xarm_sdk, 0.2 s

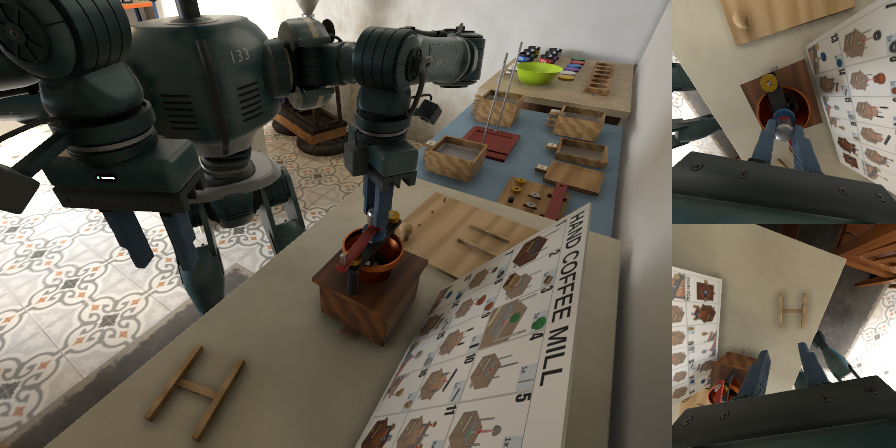R 496 -118 273, 0 -1 -100, -50 -86 1, 40. L 459 159 215, 0 0 -100, 100 -7 0, 23. Base. Camera 804 -62 512, -72 32 -62, 42 91 -2
right.set_servo_cartesian([495.7, -118.3, 273.1, 179.6, -0.1, -30.2])
right.set_gripper_position(306)
left.set_servo_cartesian([459.1, 158.9, 215.4, -179.8, -0.1, 86.0])
left.set_gripper_position(180)
base.move(0.0, 0.0, 0.0)

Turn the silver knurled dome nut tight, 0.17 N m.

right.set_servo_cartesian([496.1, -118.1, 272.9, 179.6, 0.0, -30.2])
left.set_servo_cartesian([459.2, 158.9, 210.5, -179.5, 0.3, 56.5])
left.set_gripper_position(110)
base.move(0.0, -0.1, 0.0)
